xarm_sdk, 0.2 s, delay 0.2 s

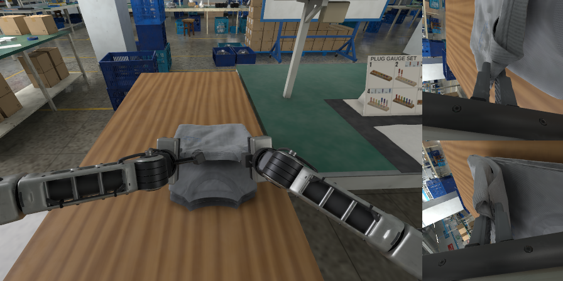R 584 -111 151, 85 15 -51, -50 -9 -86, 8. L 578 99 151, 85 -9 -52, -51 6 -86, 9. Base. Head 0 38. Camera 127 0 551, 79 0 -61, 0 -100 0
right.set_servo_cartesian([584.4, -110.8, 151.1, -120.7, 0.0, -80.0])
right.set_gripper_position(62)
left.set_servo_cartesian([577.8, 99.3, 151.0, -121.2, 0.3, -96.2])
left.set_gripper_position(67)
base.move(0.0, 0.0, 0.0)
head.move(0.0, 37.9)

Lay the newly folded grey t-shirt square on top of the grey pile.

right.set_servo_cartesian([569.4, -110.6, 132.1, -118.8, 0.3, -80.0])
right.set_gripper_position(53)
left.set_servo_cartesian([562.0, 98.4, 131.7, -119.4, 0.5, -96.2])
left.set_gripper_position(66)
base.move(0.0, -0.1, 0.0)
head.move(0.0, 38.0)
